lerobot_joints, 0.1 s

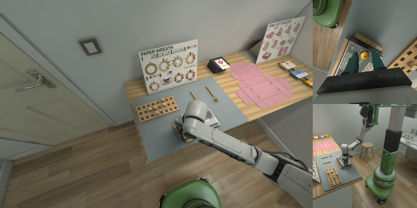R joints 98 39 -132 133 28 -103 97, 610 -30 79, 0 -1 -100, 76 65 0, 38. Torso joints 587. Base. Head -20 61. Camera 504 172 670, 46 -17 -87, -34 -94 0
{"j1.pos": 98.3, "j2.pos": 38.8, "j3.pos": -131.8, "j4.pos": 132.6, "j5.pos": 28.4, "j6.pos": -103.0, "j7.pos": 97.2, "grip.pos": 41, "t1.pos": 586.9, "forward.pos": 0.0, "left.pos": 0.0, "turn_left.pos": 0.0, "pan.pos": -20.1, "tilt.pos": 60.9}

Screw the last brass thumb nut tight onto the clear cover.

{"j1.pos": 98.0, "j2.pos": 39.1, "j3.pos": -131.5, "j4.pos": 133.0, "j5.pos": 28.7, "j6.pos": -103.2, "j7.pos": 97.6, "grip.pos": 41, "t1.pos": 587.1, "forward.pos": 0.0, "left.pos": 0.0, "turn_left.pos": 0.0, "pan.pos": -19.9, "tilt.pos": 60.9}
